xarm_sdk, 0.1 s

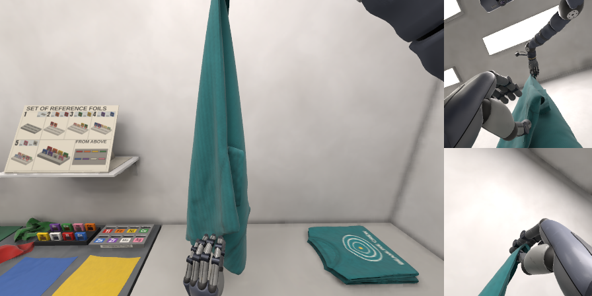R 576 0 1791, 94 17 -31, 30 6 95, 0, tips 12 53 118, 23 55 125, 3 60 126, -12 51 122, -28 53 110. L 453 4 1208, 75 -24 62, 59 -19 -79, 45, tips 15 -18 124, 21 -77 125, 4 -79 125, -13 -79 122, -27 -81 109. Base. Head 0 16. Camera 144 0 1535, 96 0 -28, 0 -100 0
right.set_servo_cartesian([576.2, -0.1, 1790.7, 108.0, 0.1, 100.2])
right.set_gripper_position(0)
right.move_thumb(12.3, 53.5, 118.3)
right.move_index(23.0, 55.2, 125.1)
right.move_middle(2.7, 60.3, 125.9)
right.move_ring(-12.3, 51.3, 121.7)
right.move_little(-27.8, 53.3, 109.7)
left.set_servo_cartesian([453.0, 4.3, 1208.0, -51.8, 0.2, -107.7])
left.set_gripper_position(400)
left.move_thumb(14.9, -17.7, 124.1)
left.move_index(21.0, -77.1, 125.4)
left.move_middle(3.8, -78.5, 125.3)
left.move_ring(-12.8, -78.8, 121.7)
left.move_little(-27.2, -80.6, 109.2)
base.move(0.0, 0.0, 0.0)
head.move(-0.1, 16.1)

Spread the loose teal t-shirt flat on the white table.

right.set_servo_cartesian([575.7, 0.0, 1791.0, 108.0, 0.1, 100.3])
right.move_thumb(20.4, 77.9, 102.2)
right.move_index(19.2, 33.1, 114.0)
right.move_middle(4.6, 45.2, 118.9)
right.move_ring(-12.3, 51.8, 121.7)
right.move_little(-27.7, 54.0, 109.7)
left.set_servo_cartesian([462.0, 1.5, 1223.2, -50.2, 0.1, -107.2])
left.set_gripper_position(413)
left.move_thumb(14.8, -16.1, 124.6)
left.move_index(21.0, -77.6, 125.4)
left.move_middle(3.8, -79.1, 125.0)
left.move_ring(-12.8, -78.4, 121.7)
left.move_little(-27.3, -81.2, 109.3)
